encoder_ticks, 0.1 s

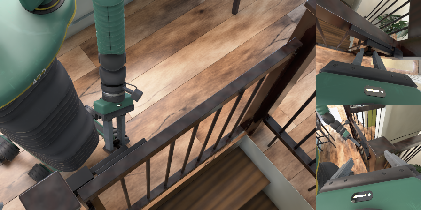R joints 59 12 -3 139 56 72 17, 334 -286 1062, 55 63 -54, 81 -56 16, 110. L joints 2 43 13 133 134 32 42, 454 -6 870, 38 -55 -75, -29 -83 47, 31. Torso joints 662. Camera 747 -250 1958, -22 35 -91, 82 57 2
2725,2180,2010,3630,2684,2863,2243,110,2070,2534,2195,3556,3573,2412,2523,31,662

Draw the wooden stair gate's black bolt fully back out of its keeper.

2723,2176,2012,3633,2686,2859,2244,110,2114,2536,2188,3550,3520,2414,2538,0,662
